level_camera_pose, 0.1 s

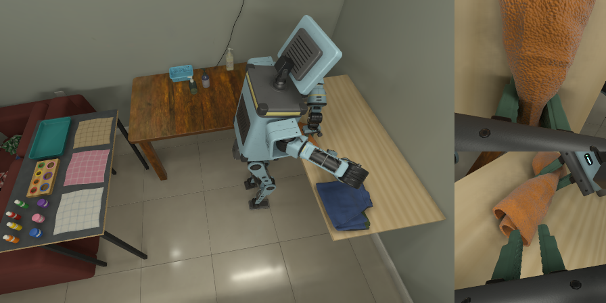R 566 1323 847, -13 55 83, 30 -77 56, 20. L 527 1386 1015, 2 100 -3, -99 1 -15, 22. Base. Camera 2207, -3 83 55, 100 4 0
R641831462487555583530423556020 L632846504502600497401501485022 B500500500

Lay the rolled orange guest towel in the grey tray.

R641830461489554583528421555020 L632844504501600498401501485018
